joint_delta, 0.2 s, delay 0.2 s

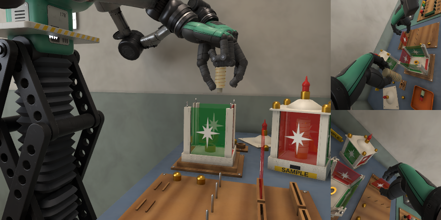R joints 41 27 -71 108 1 -85 69, 461 -34 1015, 18 -12 -98, 98 -1 18, 28, tips 15 25 124, 23 69 125, 6 69 125, -10 40 66, -22 39 60. L joints 2 40 -6 120 55 -70 -22, 429 207 1068, 13 -2 -99, -70 71 -10, 23, tips 15 -27 124, 24 -66 125, 6 -65 125, -10 -42 56, -22 -41 51. Torso joints 451. Base. Camera 523 -604 1028, -31 94 -13, 95 31 0

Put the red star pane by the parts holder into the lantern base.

R518564584382663675397501t500499500i500500500m500501500r500500500l500500500 L573409344531338478627485t503486496i499507498m500507497r500499499l501501501 B500500500
